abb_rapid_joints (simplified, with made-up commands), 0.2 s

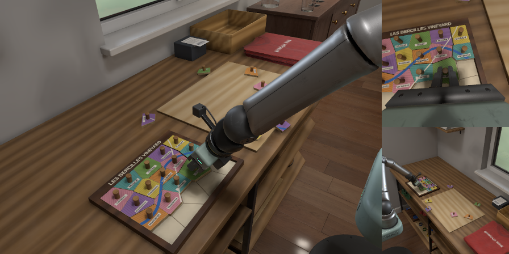R joints -75 39 -41 115 -8 9 56, 510 305 39, 58 -2 -81, -4 -100 0, 13. Torso joints 405. Camera 175 723 555, 51 -62 -60, -79 -61 -4
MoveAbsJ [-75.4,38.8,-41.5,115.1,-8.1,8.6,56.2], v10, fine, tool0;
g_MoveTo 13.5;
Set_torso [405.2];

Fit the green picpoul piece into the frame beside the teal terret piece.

MoveAbsJ [-75.2,38.8,-41.3,115.2,-8.2,8.3,56.0], v10, fine, tool0;
g_MoveTo 0.3;
